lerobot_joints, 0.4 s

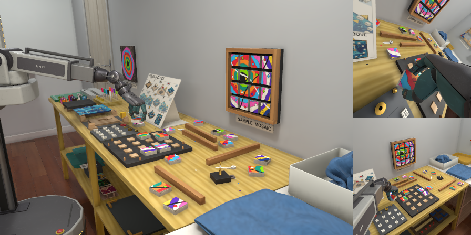R joints 22 79 96 -17 -45 29, 668 -274 894, 0 0 -100, 74 -67 0, 46, tips 15 15 122, 24 75 123, 6 76 123, -8 28 65, -17 31 56. Torso joints 704. Base. Camera 530 -1751 1289, 21 94 -26, 97 -23 -4
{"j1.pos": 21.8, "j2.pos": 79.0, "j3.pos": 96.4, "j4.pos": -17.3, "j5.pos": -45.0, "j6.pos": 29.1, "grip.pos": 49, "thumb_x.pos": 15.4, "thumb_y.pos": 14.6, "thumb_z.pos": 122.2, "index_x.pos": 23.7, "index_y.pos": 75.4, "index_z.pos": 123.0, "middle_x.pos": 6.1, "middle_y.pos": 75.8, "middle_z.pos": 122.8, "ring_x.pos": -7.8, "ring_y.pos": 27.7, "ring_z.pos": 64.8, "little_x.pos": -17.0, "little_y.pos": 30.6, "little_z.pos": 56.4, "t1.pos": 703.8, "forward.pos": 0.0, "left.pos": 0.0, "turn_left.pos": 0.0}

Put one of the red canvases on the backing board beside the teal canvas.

{"j1.pos": 29.1, "j2.pos": 79.0, "j3.pos": 95.6, "j4.pos": 3.8, "j5.pos": -42.0, "j6.pos": -6.0, "grip.pos": 34, "thumb_x.pos": 17.4, "thumb_y.pos": 39.6, "thumb_z.pos": 116.2, "index_x.pos": 22.9, "index_y.pos": 61.0, "index_z.pos": 121.0, "middle_x.pos": 5.6, "middle_y.pos": 62.4, "middle_z.pos": 119.0, "ring_x.pos": -7.9, "ring_y.pos": 27.8, "ring_z.pos": 63.7, "little_x.pos": -16.6, "little_y.pos": 30.6, "little_z.pos": 56.7, "t1.pos": 703.8, "forward.pos": -0.1, "left.pos": 0.1, "turn_left.pos": 0.0}
